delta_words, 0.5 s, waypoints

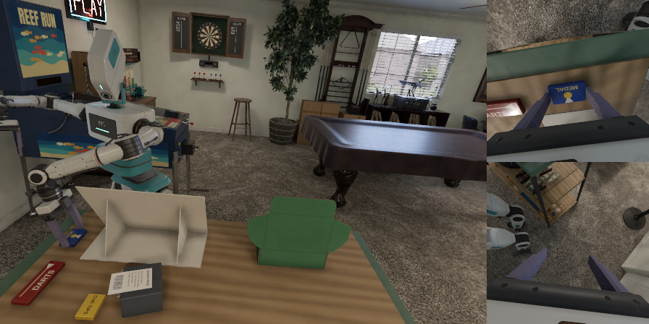R -1105 565 1212, 19 92 -33, -80 -5 -60, 105. L -584 700 832, 28 96 0, 1 0 100, 89. Base. Camera 1548, 3 38 92, 100 -9 0

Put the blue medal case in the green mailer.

R left 126 down 14 away 62 tipnear 2 cw 22 tipright 2 L left 4 up 54 away 14 close 10 B500500500
